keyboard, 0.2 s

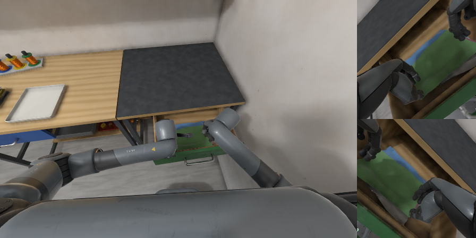R 160 648 305, 8 95 -31, -23 32 92, 24, tips 17 27 124, 25 67 125, 6 67 125, -13 40 67. L -31 648 269, 2 95 -32, 7 -32 -95, 24, tips 17 -27 124, 25 -67 125, 6 -67 125, -13 -40 67. Base. Head -3 57. Camera 1389, 0 84 54, 100 0 0

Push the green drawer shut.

R> r13 w3 k1 z2 index 0 1 0 L> a1 r14 w5 k1 z2 thumb 0 1 0 index 0 -1 0
